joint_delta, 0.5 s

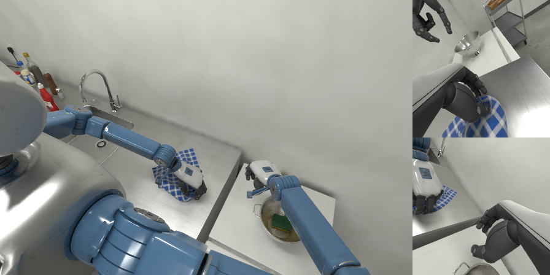R joints 27 84 -50 119 72 -27 2, 604 -398 266, 13 9 -99, 81 57 15, 48, tips 21 32 177, 34 101 178, 9 101 178, -14 57 94, -30 55 85. L joints 56 25 -95 105 48 -44 12, 517 -128 97, 0 -1 -100, -24 97 -1, 29, tips 21 -42 177, 33 -92 179, 9 -93 178, -14 -58 89, -31 -57 80. Torso joints 636. Camera -10 -437 1149, 63 29 -72, 45 -89 3

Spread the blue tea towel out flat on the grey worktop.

R499499500500499501500500t500500500i500500500m501500500r499500500l500500500 L518504502521509487512499t500501500i501501499m500501500r500501504l501500504 T501
